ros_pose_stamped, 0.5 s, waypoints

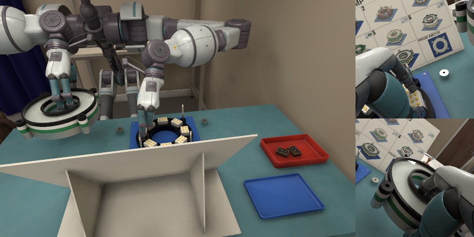R 601 9 138, 15 1 -99, 99 7 16, 47, tips 21 23 153, 33 91 154, 9 92 154. L 668 245 59, 14 -21 -97, -99 -10 -12, 17, tips 22 -33 153, 23 -84 155, 9 -56 78. Base. Camera 1206 333 482, -81 5 -59, 7 100 -2
right_pose: {position: {x: 0.6007, y: 0.0093, z: 0.1377}, orientation: {x: 0.678, y: 0.731, z: 0.057, w: 0.053}}
right_gripper: {position: 0.0474}
right_thumb: {thumb_x: 0.0210, thumb_y: 0.0235, thumb_z: 0.1531}
right_index: {index_x: 0.0333, index_y: 0.0910, index_z: 0.1545}
right_middle: {middle_x: 0.0093, middle_y: 0.0916, middle_z: 0.1539}
left_pose: {position: {x: 0.6678, y: 0.2447, z: 0.0594}, orientation: {x: 0.732, y: -0.670, z: 0.122, w: 0.031}}
left_gripper: {position: 0.0167}
left_thumb: {thumb_x: 0.0217, thumb_y: -0.0328, thumb_z: 0.1532}
left_index: {index_x: 0.0231, index_y: -0.0837, index_z: 0.1548}
left_middle: {middle_x: 0.0086, middle_y: -0.0561, middle_z: 0.0784}
base: {forward: 0.0000, left: 0.0000, turn_left: 0.000}

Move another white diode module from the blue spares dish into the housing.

right_pose: {position: {x: 0.6001, y: 0.0091, z: 0.1399}, orientation: {x: 0.678, y: 0.730, z: 0.062, w: 0.058}}
right_gripper: {position: 0.0327}
right_thumb: {thumb_x: 0.0235, thumb_y: 0.0575, thumb_z: 0.1441}
right_index: {index_x: 0.0314, index_y: 0.0724, index_z: 0.1500}
right_middle: {middle_x: 0.0091, middle_y: 0.0740, middle_z: 0.1474}
left_pose: {position: {x: 0.6678, y: 0.2452, z: 0.0552}, orientation: {x: 0.734, y: -0.667, z: 0.122, w: 0.030}}
left_gripper: {position: 0.0015}
left_thumb: {thumb_x: 0.0247, thumb_y: -0.0478, thumb_z: 0.1502}
left_index: {index_x: 0.0249, index_y: -0.0701, index_z: 0.1517}
left_middle: {middle_x: 0.0087, middle_y: -0.0561, middle_z: 0.0783}
base: {forward: 0.0001, left: 0.0001, turn_left: 0.000}
